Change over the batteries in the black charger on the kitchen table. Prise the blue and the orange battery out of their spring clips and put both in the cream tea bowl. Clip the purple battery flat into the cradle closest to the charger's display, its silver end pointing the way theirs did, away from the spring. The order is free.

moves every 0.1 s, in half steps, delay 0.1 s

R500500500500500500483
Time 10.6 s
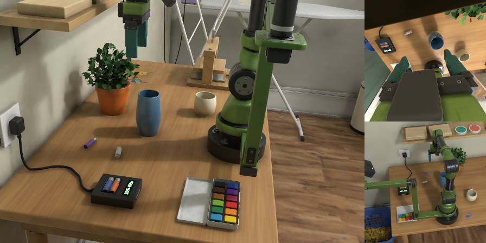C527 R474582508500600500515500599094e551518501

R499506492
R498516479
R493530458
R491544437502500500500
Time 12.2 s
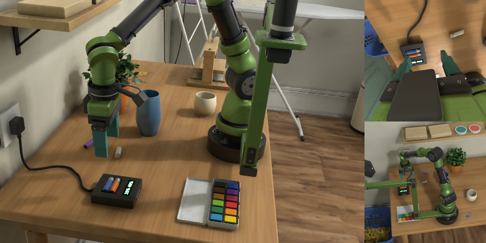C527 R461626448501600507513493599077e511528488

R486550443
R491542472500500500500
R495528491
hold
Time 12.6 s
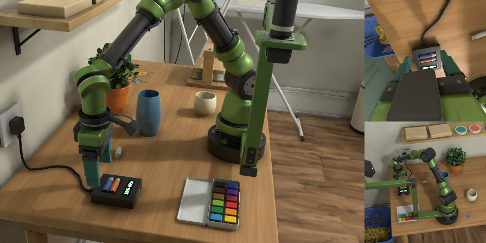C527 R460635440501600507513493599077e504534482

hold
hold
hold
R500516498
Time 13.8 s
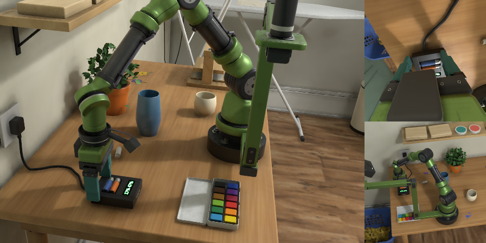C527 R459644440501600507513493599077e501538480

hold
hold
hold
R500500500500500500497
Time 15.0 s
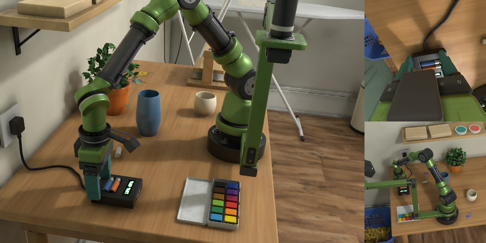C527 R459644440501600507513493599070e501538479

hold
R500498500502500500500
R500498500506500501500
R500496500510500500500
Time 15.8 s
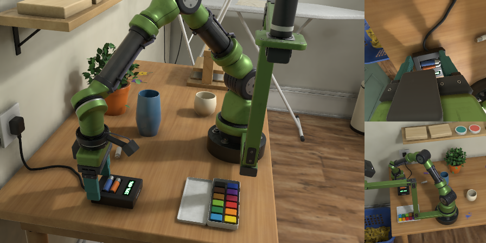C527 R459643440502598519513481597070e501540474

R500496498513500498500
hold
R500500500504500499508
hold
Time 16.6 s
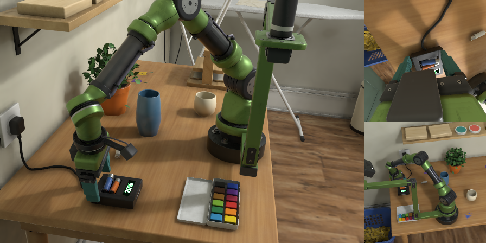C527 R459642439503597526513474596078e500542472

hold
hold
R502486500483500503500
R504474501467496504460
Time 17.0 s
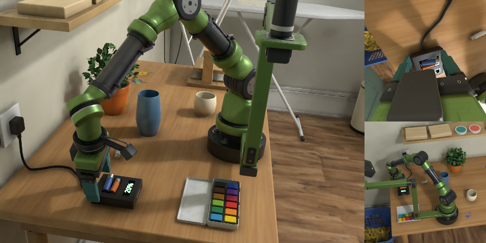C527 R460642439503597524513476596078e500542472

R506476503471476501460
R506486503484454497460
R505494505492434497500
R507496505494422497460
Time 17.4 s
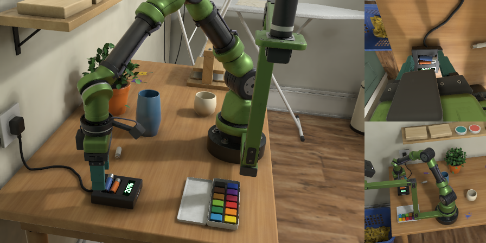C527 R461637440500600506481494598049e504534483

R507496505496418497472
R507498505496418497500
R509498506496418497500
R509498506496418497500
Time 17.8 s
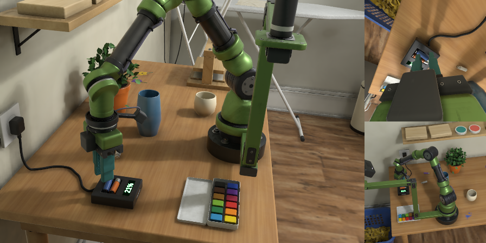C527 R462637441499600503433497574021e503533487

R508496503498420498500
R508498503498426498500
R506498503498444498500
R504500503498462498500
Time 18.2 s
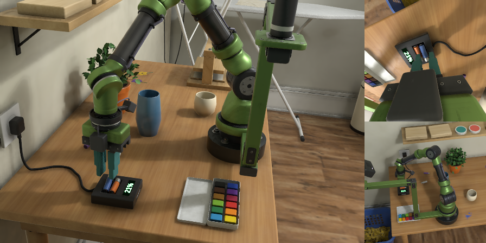C527 R464636442499600501403499525021e503533491

R504500503498480500500
R502500500500494500500
hold
hold
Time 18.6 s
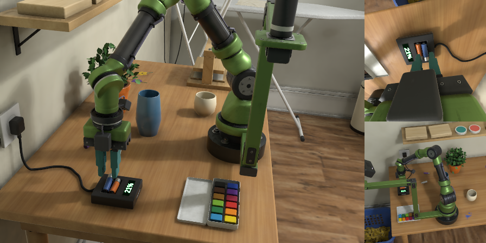C527 R464636442500600500401500513021e502533493

hold
R500514500
R500526500e482514501
R500526500
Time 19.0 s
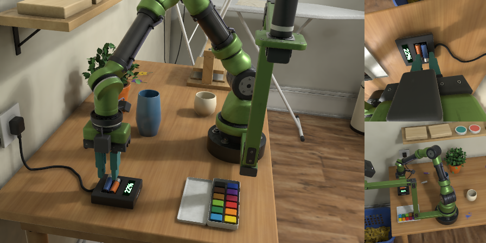C527 R464639442500600500401500513021e500534493

R500518500
R500510500
hold
hold
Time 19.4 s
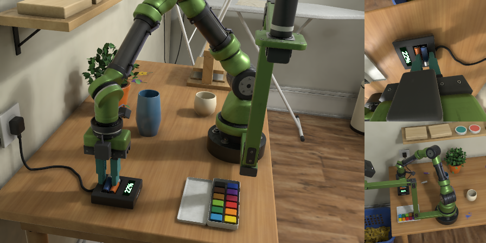C527 R464642442500600500401500513021e499536492

R500500500500500500497
hold
hold
hold
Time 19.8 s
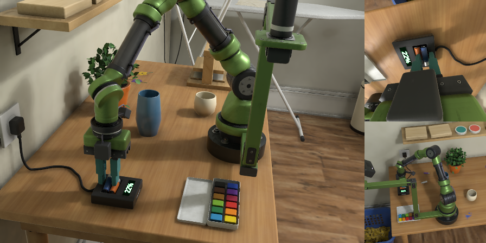C527 R464642442500600500401500513018e499536492

R500498500500500500497
hold
R500500500500500500497
hold
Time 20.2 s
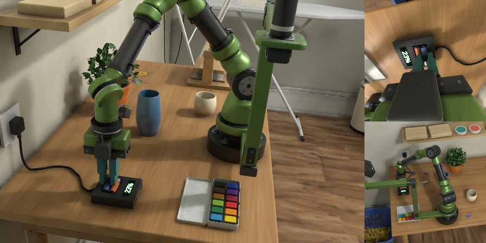C527 R464641442500600500401500513013e499536492

R500500500500500500497
hold
hold
R500500500500500500497
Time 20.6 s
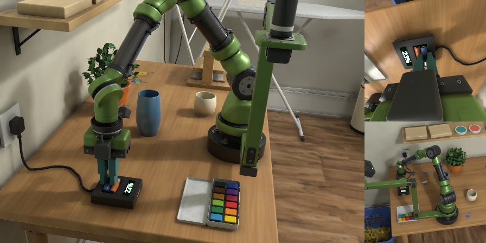C527 R464641442500600500401500513013e499536492

hold
hold
R500484500
R503468505
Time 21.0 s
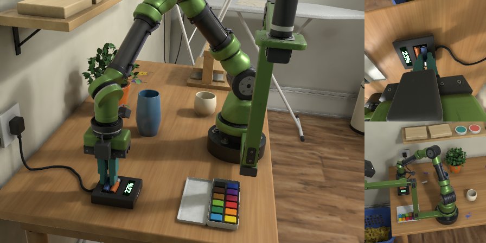C527 R464641442500600500401500513013e499536492

R515462529500504500500
R529464554500506500500
R542474576500506500500
R548484587500506500500
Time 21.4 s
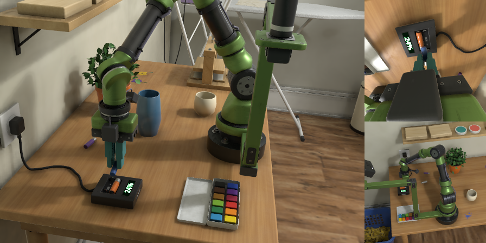C527 R469633451500600500401500516013e507530497

R551488592500508500500
R551486592500508498500
R549480592500508498500
R549476590500508498500
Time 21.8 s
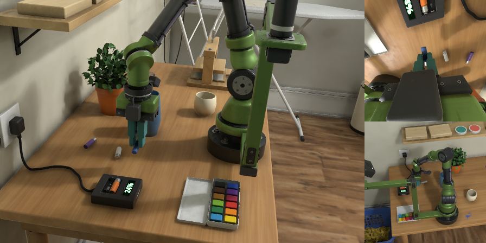C527 R480630471500600500402500522013e525521503

R549474590500506498500
R549470590502506500500
R548466587502508500500
R548464587500508498500
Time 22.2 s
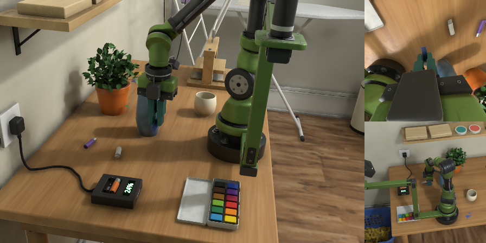C527 R491624491499600500404499527013e549518496

R548462587500506498500
R548464585500506498500
R550470588500508498500
R549474592500508500500
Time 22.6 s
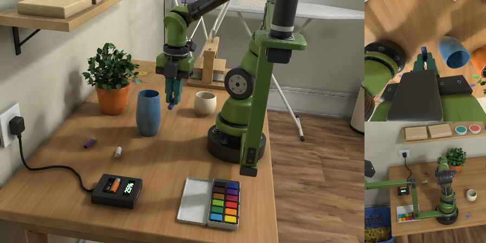C527 R501616510500600499405500533013e565521488

R549482594500508498500
R551490594502506498500
R551500594502506498500
R551510594502508498500e463488516
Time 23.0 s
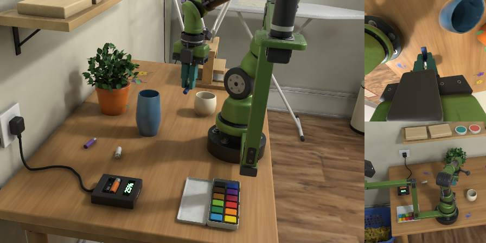C527 R512613530499600499407499538013e567522486

R551520594502508498500
R549526592502506498500
R546530587502506498500
R541530578500506498500
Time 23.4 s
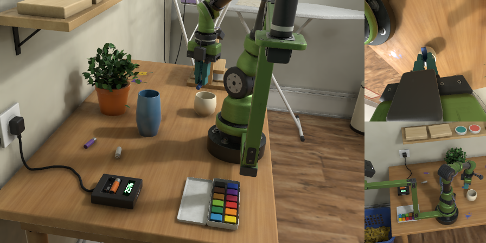C527 R523618549499600500410499543013e559519492

R529530556500506498500
R517528531502504498500
R507516516
hold
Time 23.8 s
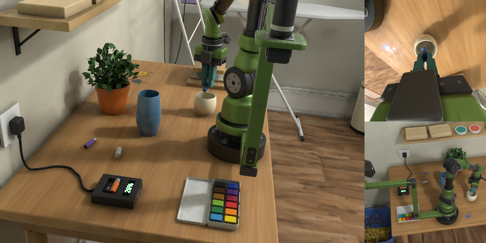C527 R528624559500600500411500546013e550518502

R500500502
hold
hold
R496516497
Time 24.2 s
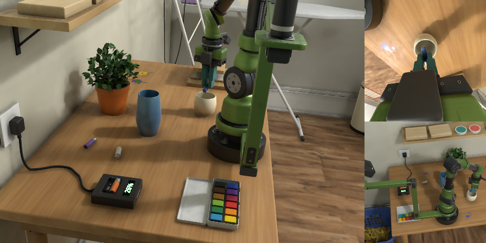C527 R528624559500600500411500546013e550518503

R495532495
R497548495
R498558498
R500558498
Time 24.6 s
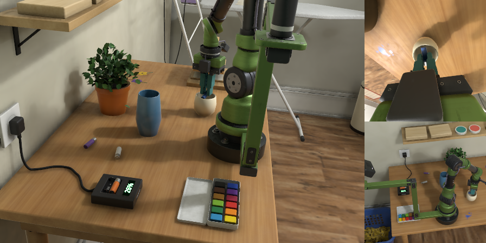C527 R527633559500600500411500546013e546518508

R500554500
R500540500
R502526500500502500504
R502512500
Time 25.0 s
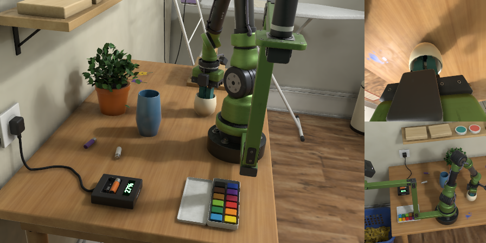C527 R527643559500600500411500546013e538520517

hold
hold
hold
hold
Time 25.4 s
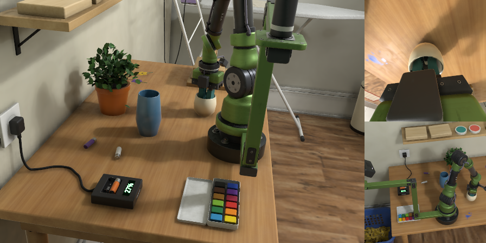C527 R528644559500600500412500547017e537520519

R498484500
R498464500
R500440500
R498420498500498500503
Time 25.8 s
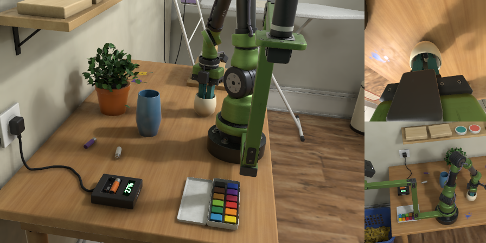C527 R527638558500600500412500547017e540519515

R488418476
R474428449498496498500
R464442429497494495500
R459454418496494497500
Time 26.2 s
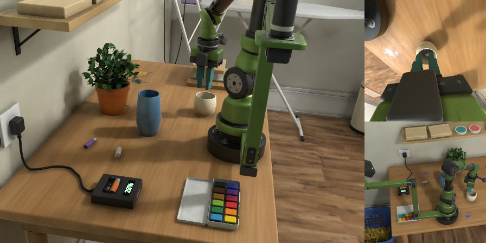C527 R522620549501600500410501544020e557519495

R457462411496494497500e545514451
R453468409496492497500e537512462
R453478407496492497500
R454488405496494497500
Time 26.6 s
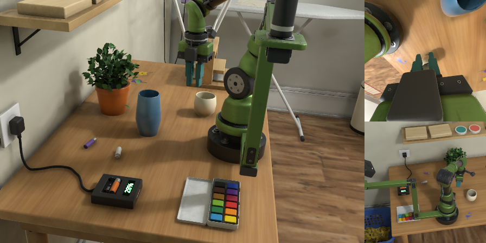C527 R514613532503600499408503540020e564521488

R452500402497494495500
R452512402497492495500
R452522404496492497500
R453528407496492497500
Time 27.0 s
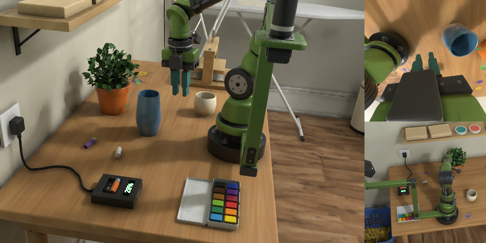C527 R504614511507600499406507535020e566521489

R453534407496492497500
R453538409496494497500
R453536409496494497500
R455534407496492497500
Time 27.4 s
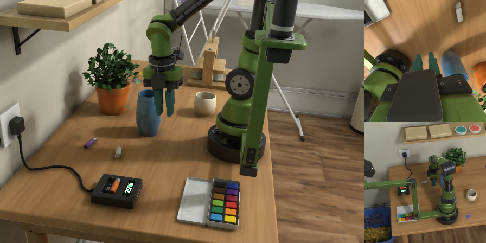C527 R494621492510600498405510530020e553518496

R455532407496492497500
R454530405496494497500
R452526404496494497500
R452522404496494497500
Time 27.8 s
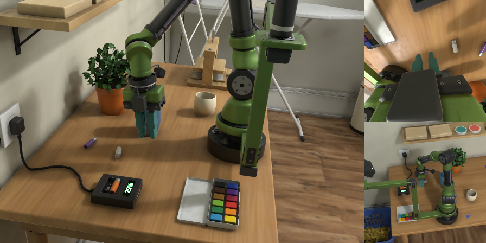C527 R484628472512599497404513524020e531520502

R452518402498494498500
R454516403498492498500
R455516409499492496500
R459516420499494496500
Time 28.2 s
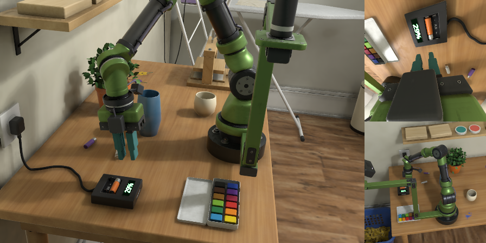C527 R474631451515599498403515519020e510527499

R473522445498496498500
R487528471498496500500
R494520489
hold
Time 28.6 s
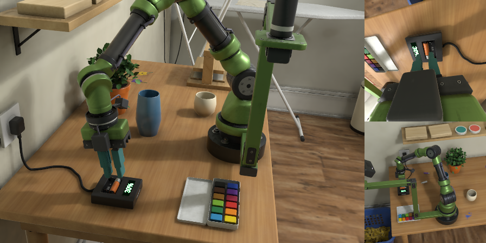C527 R468636441517599498403517515020e499535493

hold
hold
hold
R500512500e489508504
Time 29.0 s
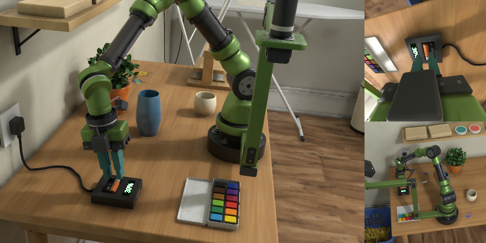C527 R468636441517599498403517515020e498536493

R500526500
R502530500
R502526500
R500518500
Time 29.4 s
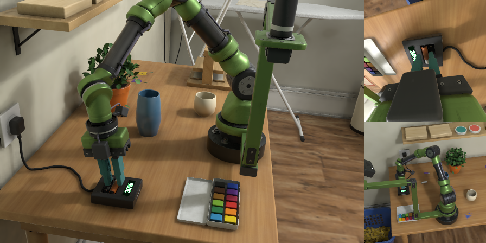C527 R468641441517599498403517515020e496538493

R500512500
R500506500
hold
R500502500500500500495
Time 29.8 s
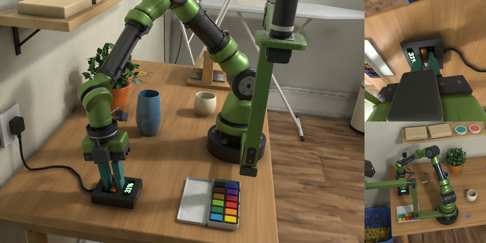C527 R468644441517599498403517515020e495539492

hold
hold
hold
R500502500500500500495
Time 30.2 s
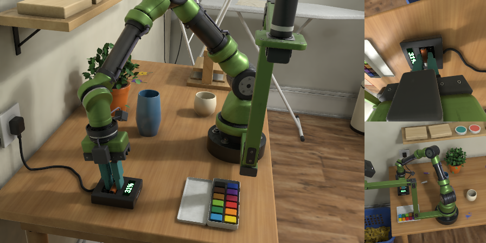C527 R468644441517599497403517515015e495539492

hold
R500502500500500500496
hold
hold
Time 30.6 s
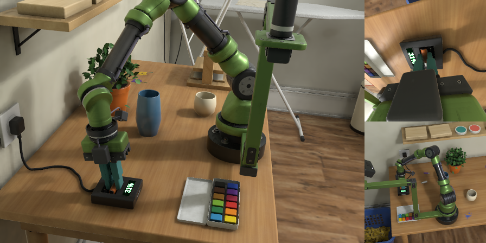C527 R468644441517599497403517515013e495539492

hold
R500502500496500501500
R500502500490500500500
R500502500486500502500
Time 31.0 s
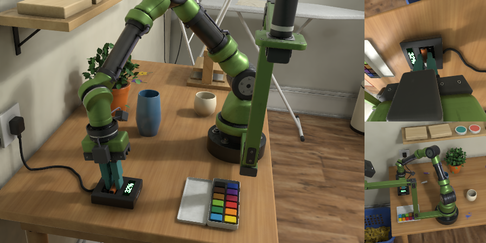C527 R468643441517598494403517515013e495539494

R500500500481500503500
R500498500477500504500
R500498500475500504500
R500498500475500504500
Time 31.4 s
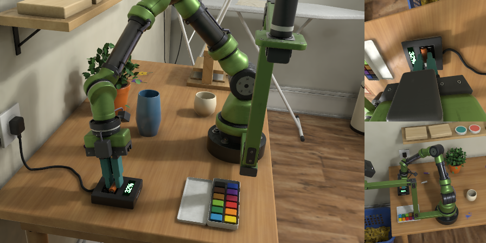C527 R468643441514597479402517512013e496538501

R500496500475500504500
R502496500477500504500
R502496502479500502500
R502492502
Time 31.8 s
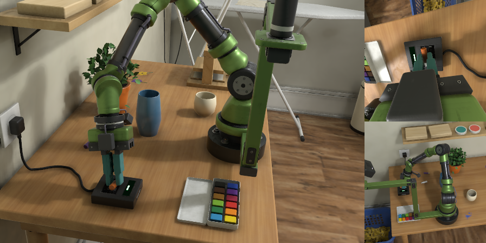C527 R469642441512593464402516510013e496538509

R500486500498500502500
R498478498508500503500
R498474498513502504500
R501476496523502508500
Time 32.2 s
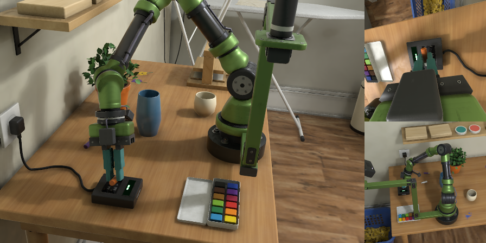C527 R468637441509594466402514511013e499535509

R501482496529504511500
R498488498519504507500
R498496500506502503500
hold
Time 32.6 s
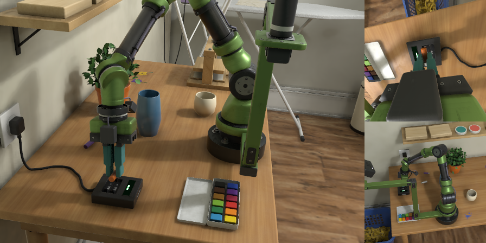C527 R468635440504598479401507514013e504531501

hold
hold
R508494514
R515486529502502500500
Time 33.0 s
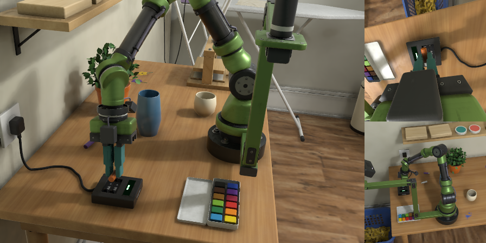C527 R468635440504598478401507514013e504531501

R525482553504506501500
R538484576504506501500
R545484591504508501500
R546480595506508499500
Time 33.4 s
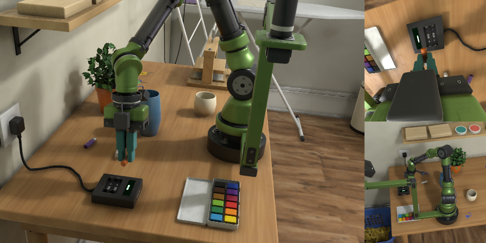C527 R475631454502598480402505518013e514525506

R548478596506508499500
R548476596506508499500
R548474596506508499500
R548472596504506499500
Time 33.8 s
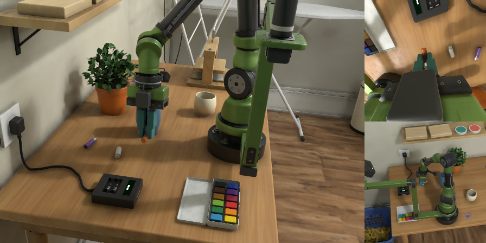C527 R485626475500599485403504525013e538518502

R549470594504506499500
R547466591506508499500
R547466591506508499500
R547466593504508499500
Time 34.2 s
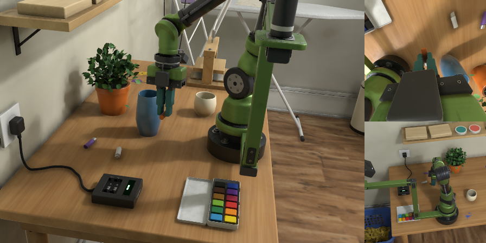C527 R497619498499599488405502531013e561521484

R548470596504508499500
R548476598506508499500e508508479
R550482598507508497500e494502487
R550490598507508497500e484496501
